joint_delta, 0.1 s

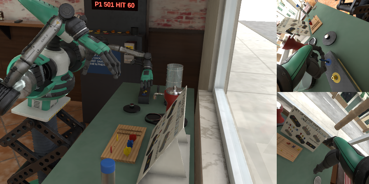R joints 111 79 -49 117 92 -105 36, 402 -327 406, 0 0 -100, 100 0 0, 96, tips 15 -12 123, 21 106 124, 4 106 125, -13 107 122, -28 104 102. L joints 115 78 -117 86 132 -72 -96, 472 391 77, 10 1 -100, 1 100 1, 0, tips 17 -37 105, 23 -54 107, 7 -45 63, -10 -43 56, -22 -41 51. Torso joints 198. Base. Camera 662 -1153 669, -14 92 -36, 99 16 2

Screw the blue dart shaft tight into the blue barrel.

R500498500499500499500500t500500500 L453391522383517329252500t504491497i498508496m500501500r500500500l501501501 B500500500
